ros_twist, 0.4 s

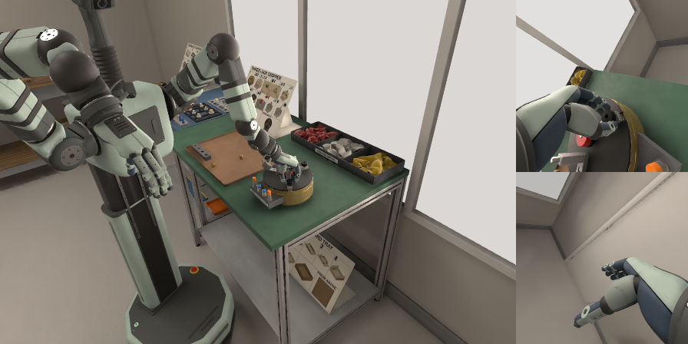R 525 -250 458, 0 0 -100, 100 0 0, 81, tips 13 -10 103, 18 89 104, 3 89 105, -11 90 102. L 473 293 109, 0 0 -100, -64 -77 0, 20, tips 13 -22 105, 20 -55 106, 5 -55 106, -8 -34 55. Base. Camera 979 -505 762, -53 65 -54, 80 59 -7

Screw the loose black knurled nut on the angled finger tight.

right_twist: {linear: {x: 0.000, y: -0.001, z: 0.000}, angular: {x: 0.00, y: 0.00, z: 0.00}}
right_gripper: {position: 0.081}
right_thumb: {thumb_x: 0.000, thumb_y: 0.000, thumb_z: 0.000}
right_index: {index_x: 0.000, index_y: 0.000, index_z: 0.000}
right_middle: {middle_x: 0.000, middle_y: 0.000, middle_z: 0.000}
right_ring: {ring_x: 0.000, ring_y: 0.000, ring_z: 0.000}
left_twist: {linear: {x: -0.001, y: 0.002, z: -0.001}, angular: {x: -0.02, y: 0.00, z: -1.36}}
left_gripper: {position: 0.001}
left_thumb: {thumb_x: 0.005, thumb_y: -0.055, thumb_z: -0.023}
left_index: {index_x: -0.005, index_y: 0.022, index_z: -0.010}
left_middle: {middle_x: -0.003, middle_y: 0.024, middle_z: -0.013}
left_ring: {ring_x: 0.000, ring_y: 0.000, ring_z: -0.006}
cmd_vel: {linear: {x: 0.000, y: 0.000}, angular: {z: 0.000}}
